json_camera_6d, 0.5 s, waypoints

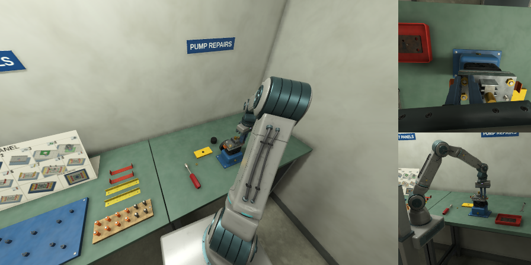R 261 44 794, 0 76 65, -84 35 -41, 12. Base. Head -20 41. Camera 727, 0 -76 -66
{"arm": {"position": [0.261, 0.044, 0.794], "rotation": [0.542, 0.549, -0.637, -0.841, 0.355, -0.409], "gripper": 0.012}, "base": [0.000, 0.000, 0.000], "head": [-0.354, 0.715]}

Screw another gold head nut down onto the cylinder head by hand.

{"arm": {"position": [0.261, 0.043, 0.794], "rotation": [-0.593, 0.524, -0.612, -0.805, -0.387, 0.449], "gripper": 0.000}, "base": [0.000, 0.000, 0.001], "head": [-0.354, 0.715]}
